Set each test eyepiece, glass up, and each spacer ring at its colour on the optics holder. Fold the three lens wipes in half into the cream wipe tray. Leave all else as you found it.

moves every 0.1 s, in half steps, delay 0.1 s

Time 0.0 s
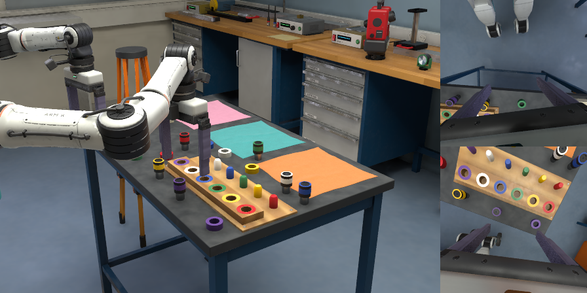C523 R477630533500600500570500429128e457580463 L406627590500600500429500571128e340570625

hold
B500500498
B501500491
B502500482
B503500473
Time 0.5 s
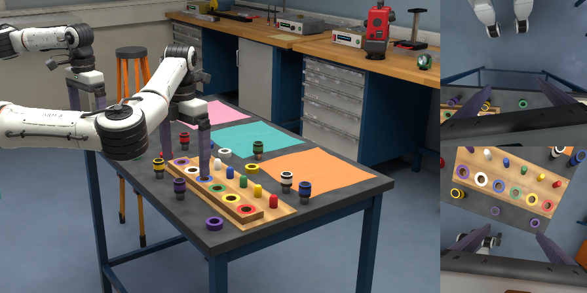C523 R478630530500600500569500427128e456580460 L408627588500600500431500573128e343570625

R501500497 B504500464
L501500497 B505500456
B506500449
B507499442
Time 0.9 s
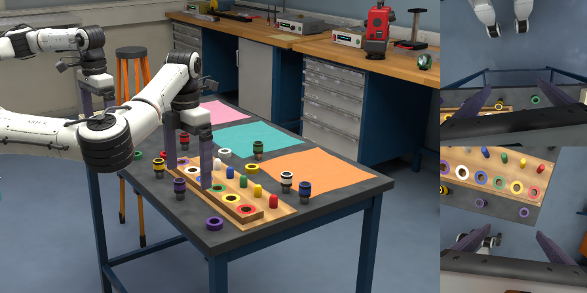C523 R481630511500600500558500419128e450580445 L419627578500600500441500581128e360570623

R499500498 B507499436
B507500431
B508500427
L500500500 B509499424
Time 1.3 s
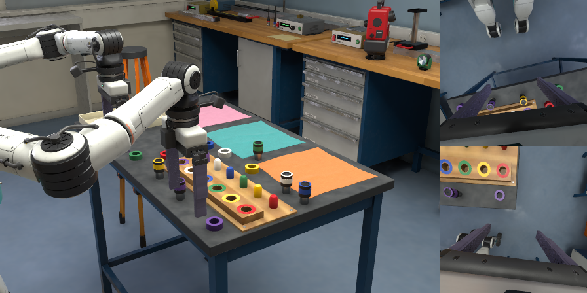C523 R480630481500600500540500408128e436580423 L434627560500600500459500591128e386570616

B509499422
B509499420
B509500420
B509500421
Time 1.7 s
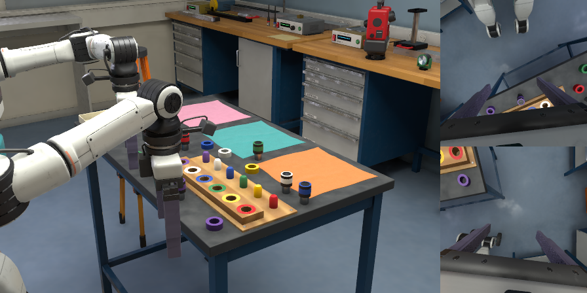C523 R472630447500600500517500401128e414580402 L446627535500600500483500599128e413570602

R500500500 L500500500 B508499423
B508499425
B508499429
B508500434
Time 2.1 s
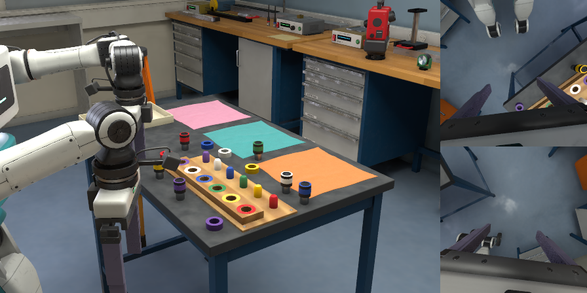C523 R456630418500600500493500400128e390580388 L451627509500600500506500600128e434570582

B507500440
B506500446
B505499453
R501500502 B504500460
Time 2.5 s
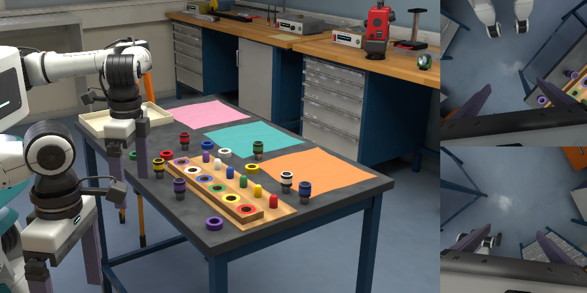C523 R443630402500600500478500402128e374580382 L452627493500600500521500598128e445570569

L501500502 B503500469
B503500478
R503500501 B502500487
L501500502 B502500495
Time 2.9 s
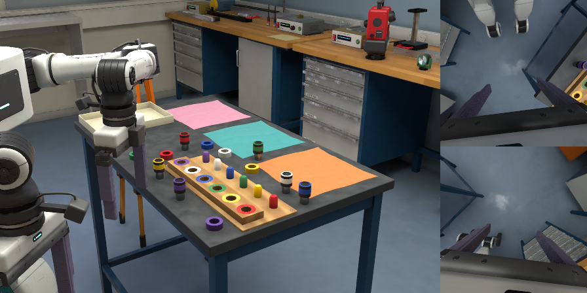C523 R434630393500600500470500405128e362580379 L451627483500600500530500595128e452570557

B508500499
B520500500
B534500500
B545500500
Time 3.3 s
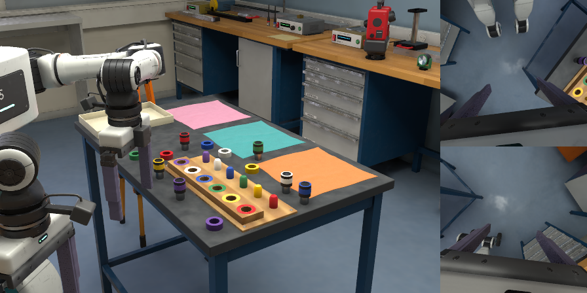C523 R441630391500600500469500405128e370580377 L458626480501600500530500595128e460570555

B554500500
B559500500
B561500501
B559500501
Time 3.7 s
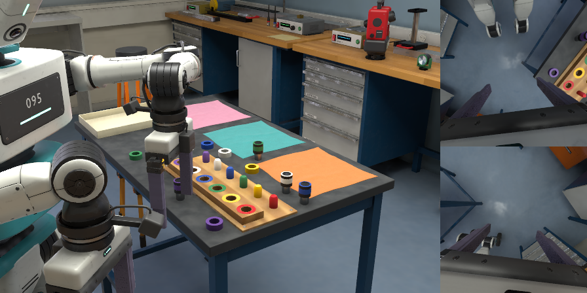C523 R466630383500600500470500405128e394580369 L483627473500600500530500595128e484570547

B553500500
B545500500
B535500500
B523500500
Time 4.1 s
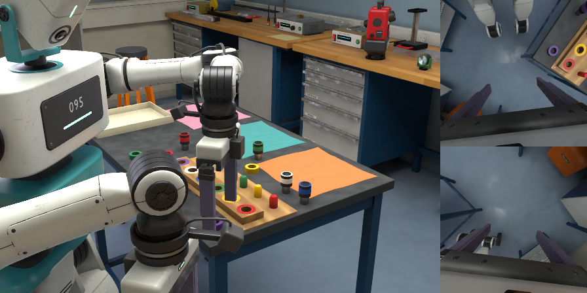C523 R486630377500600500470500405128e414580363 L503627466500600500530500595128e503570541

B510500501
B502500508
B502500522
R503500501 B506500539
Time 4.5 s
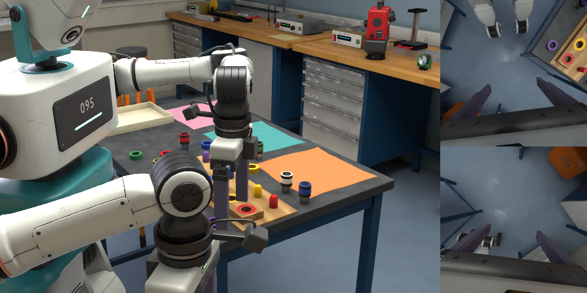C523 R491630378500600500472500404128e421580362 L506626469500600500527500596128e505570543

R505502503 B509500553
R503502503 L503502503 B510501562
B511501565
R501498502 B511501564
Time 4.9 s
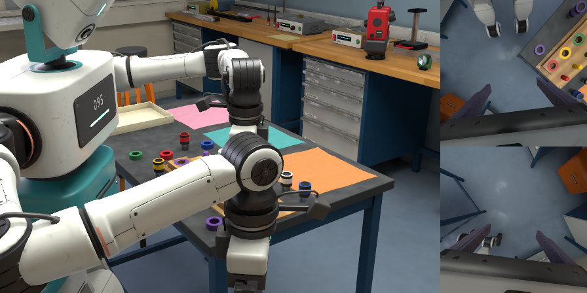C523 R516630397500600500490500400128e449580368 L514627488500600500509500600128e499570561

B510500558
B508500547
R497500499 B505500533
R497500497 L499498498 B502500516
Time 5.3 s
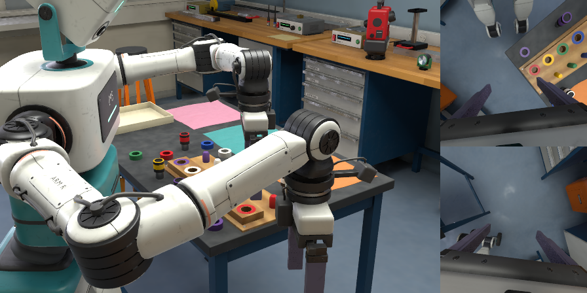C523 R533630415500600500505500400128e471580376 L517627504500600500494500600128e492570574

L499498496
R499500496 B500500500
B500500503
L503502501 B501500505
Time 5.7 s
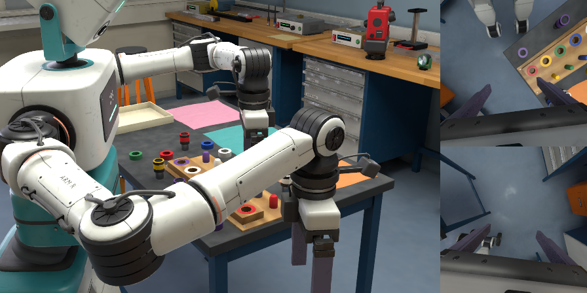C523 R534630415500600500506500400128e472580376 L517626505500600500493500600128e491570575

B501500507
B501500508
B502500509
B502500510
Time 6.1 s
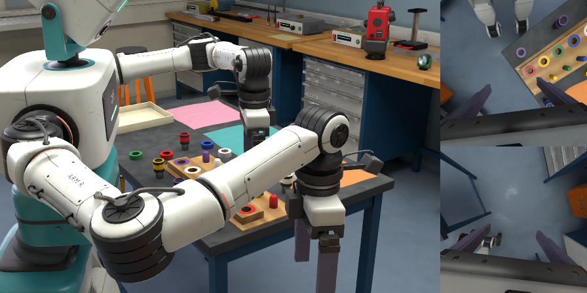C523 R536630418500600500508500400128e476580378 L518627508500600500491500600128e490570577

B502500511
B502500513
B502500514
R500500500 B502500514
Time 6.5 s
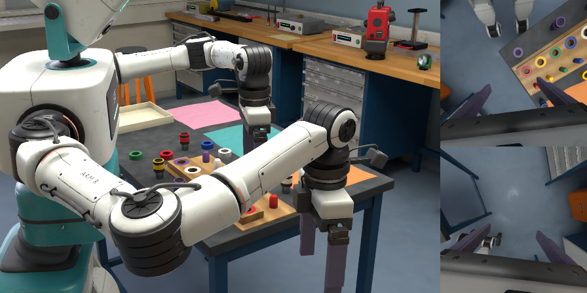C523 R540630423500600500512500401128e481580381 L518627512500600500487500599128e488570580

B502500515
B503500516
B503500517
B503500517
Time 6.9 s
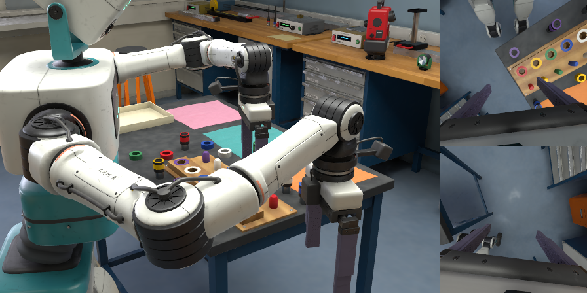C523 R545630430500600500517500401128e488580384 L518627517500600500482500598128e485570584

B503500517
B503500517
B502500517
B502500517
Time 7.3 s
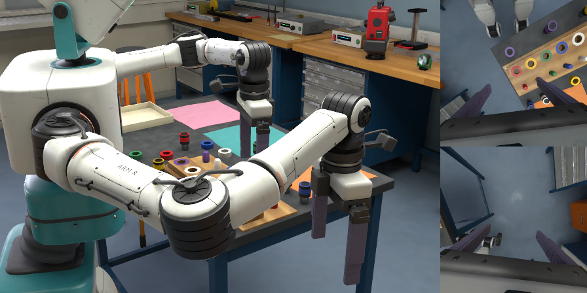C523 R549630438500600500522500403128e495580389 L518627523500600500477500597128e481570588

B503500517
B503500517
B503500516
B502500515
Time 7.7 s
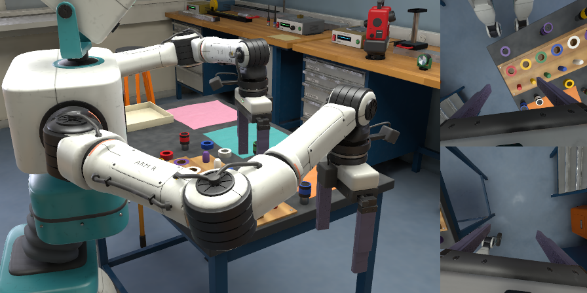C523 R553630445500600500527500404128e501580394 L518627529500600500472500596128e478570592

B502501515
B502501514
B502500513
B502499512
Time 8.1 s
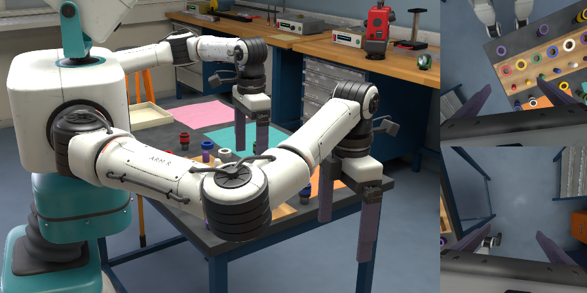C523 R556630452500600500531500405128e507580398 L517627534500600500468500595128e474570595

B502500511
B502500509
B501500508
B501500507
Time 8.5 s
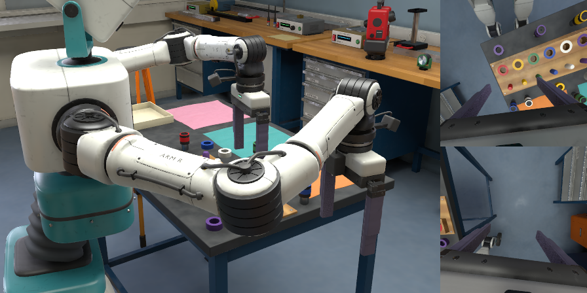C523 R558630456500600500534500406128e510580401 L517627537500600500465500594128e472570597

B501500505
B501500503
B500500502
hold
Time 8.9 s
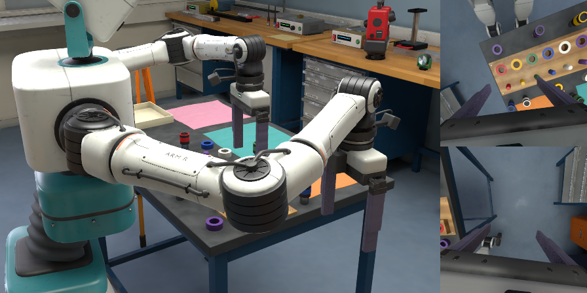C523 R559630458500600500535500406128e512580402 L517627539500600500464500593128e471570597

hold
hold
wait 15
L502500499500500500494
L511502501500496500500
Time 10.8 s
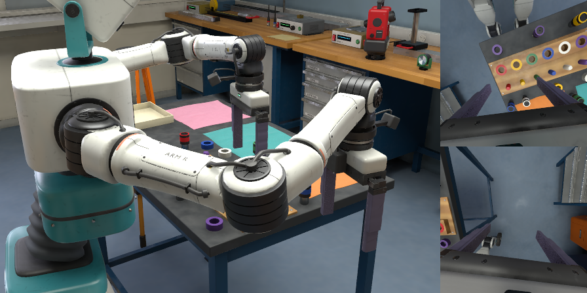C523 R559630458500600500535500406128e512580402 L517627539500600500464500593128e471570597

L522506503500492500480
L537510505500486500500
L551512507500482500481
L563514507500478500500
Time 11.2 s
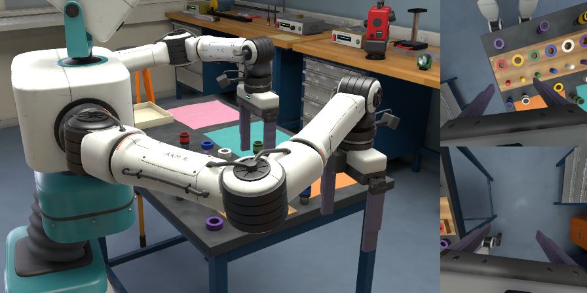C523 R559630458500600500535500406128e512580402 L523628540500600500457500590098e472570595

L572516508500474500481
L576516509501472497500
L578518508501472497490
L578522508499474498500
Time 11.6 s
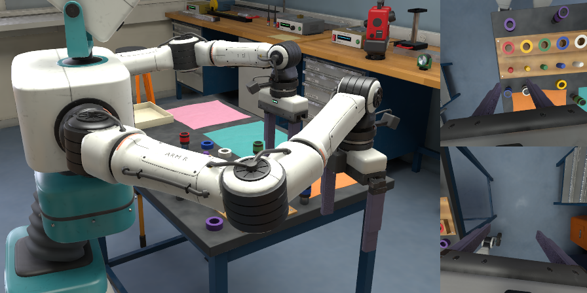C523 R559630458500600500535500406128e512580402 L541632542499600500438499578060e478572582

L572528508499474498500
L554536506501482497500
L535542504501490497500
L520538502
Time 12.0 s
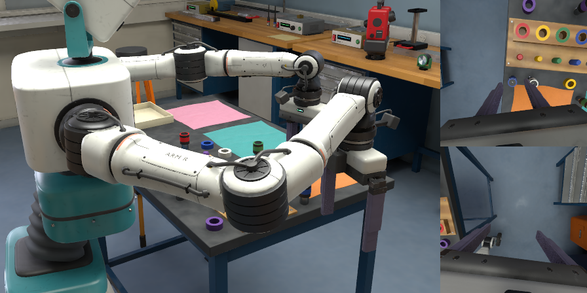C523 R559630458500600500535500406128e512580402 L552640543499600499427500569060e482576566

L506528500501498497500
L502514499
hold
hold
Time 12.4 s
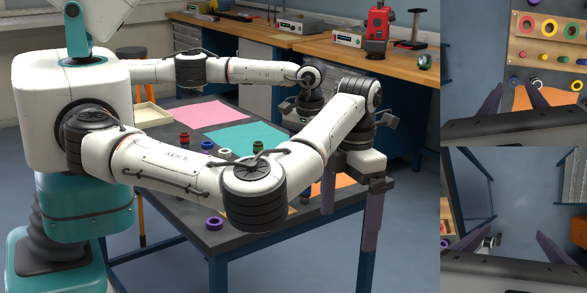C523 R559630458500600500535500406128e512580402 L553644543500600500427500568060e482578566

hold
L500508500
L500516500
L501528502
L503536501
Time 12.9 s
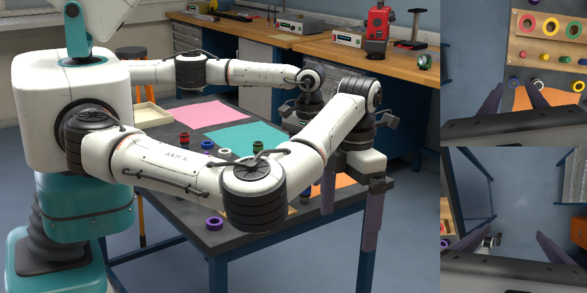C523 R559630458500600500535500406128e512580402 L553647544500600500427500568060e482579566

L502540499
L500538500
L500530500
L500520500
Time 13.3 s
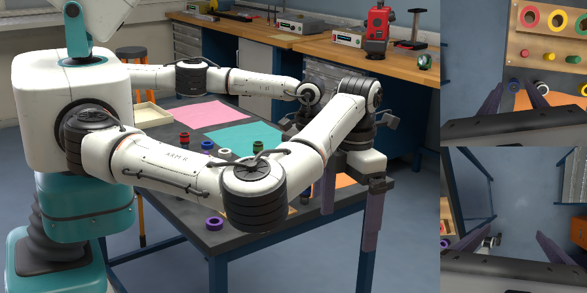C523 R559630458500600500535500406128e512580402 L553655544500600500427500568060e482583565

L502510499
hold
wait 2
L500500500500500500494
hold
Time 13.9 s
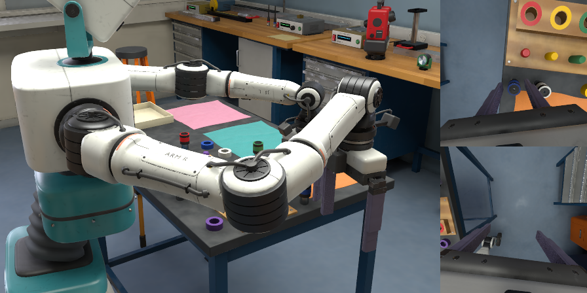C523 R559630458500600500535500406128e512580402 L554657544500600500427500568060e482584564

hold
L500500500500500500494
hold
L500500500500500500494
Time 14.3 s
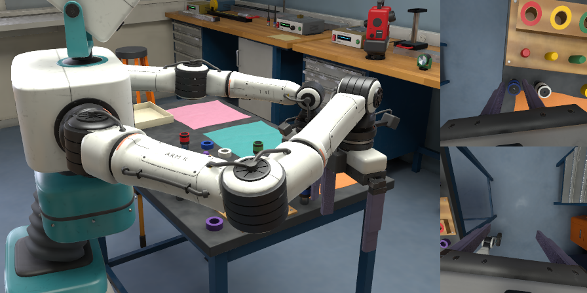C523 R559630458500600500535500406128e512580402 L554657544500600500427500568047e482584564

hold
L500500500500500500494
hold
L500500500500500500494
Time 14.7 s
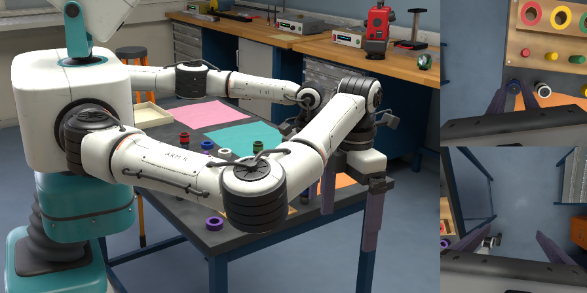C523 R559630458500600500535500406128e512580402 L554657544500600500427500568035e482584564

hold
L500500500500500500494
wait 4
L500486500
L500472500
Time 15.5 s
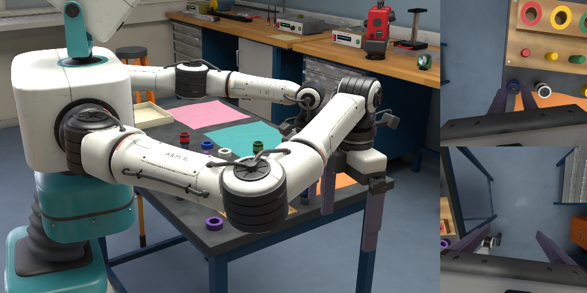C523 R559630458500600500535500406128e512580402 L554656544500600500427500568031e482584564

L500454500
L498438501
L496422501
L492418502
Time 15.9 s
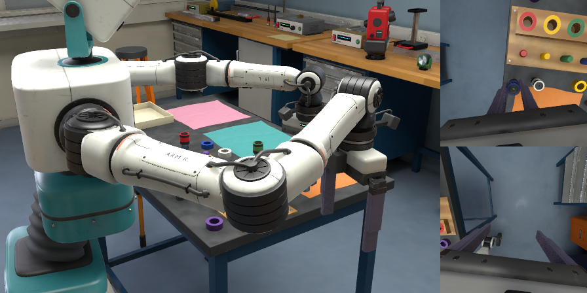C523 R559630458500600500535500406128e512580402 L553642544500600500427500568031e482577566

L474434510
L451454518
L433474528
L421490529
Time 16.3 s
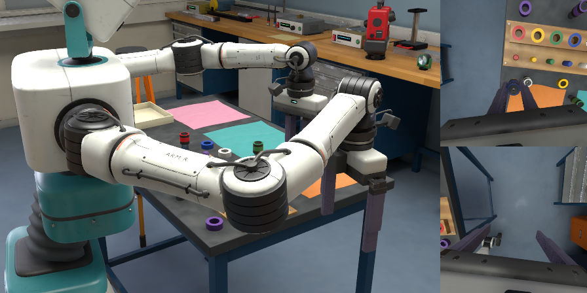C523 R559630458500600500535500406128e512580402 L544631547501600501427500568031e478571583

L414498532
L412500533499500503500
L412502533
L414502532
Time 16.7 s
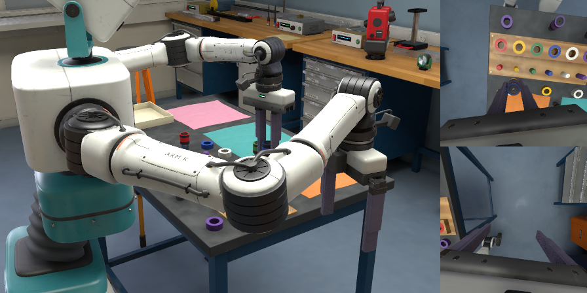C523 R559630458500600500535500406128e512580402 L525631554502600500427501568031e468572603

L414502532
L414502532
L411502531
L411502531
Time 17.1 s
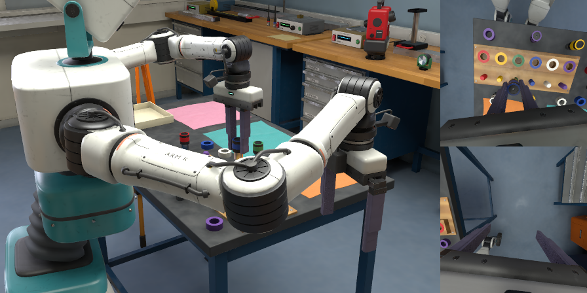C523 R559630458500600500535500406128e512580402 L506631561501600500427501568031e456573617

L416508531
L419518530
L438534522
L464552512
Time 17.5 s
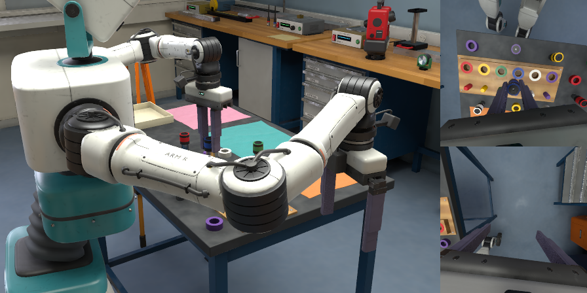C523 R559630458500600500535500406128e512580402 L489635567501600500427501568031e443576626

L485554505
L496540501
L500522500
L500510500
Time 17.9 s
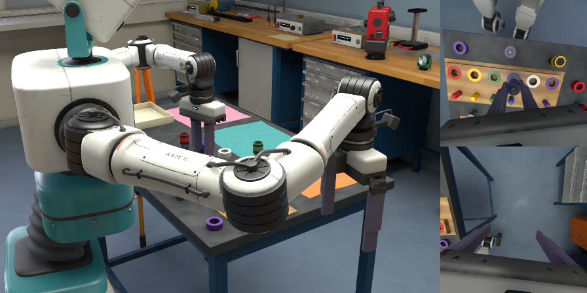C523 R559630458500600500535500406128e512580402 L487644568500600500427500568031e441580627

L500502500
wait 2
L500502500
L500504500
L500506500
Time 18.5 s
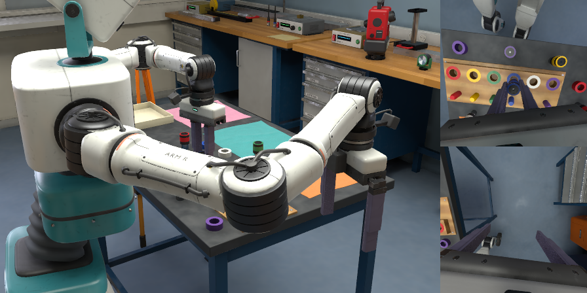C523 R559630458500600500535500406128e512580402 L487645568500600500427500568031e441580627

L501508502
L503508501
L503506501
L500506500
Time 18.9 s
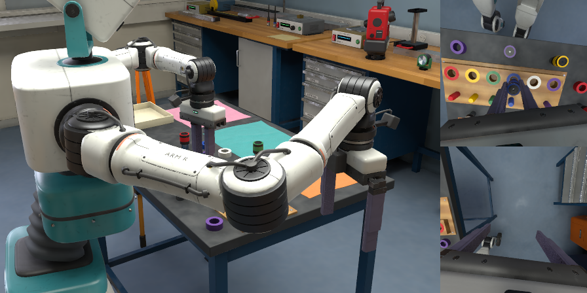C523 R559630458500600500535500406128e512580402 L488646568500600500427500568031e441581627

L498508501
L500508500
L500508500
L500508500
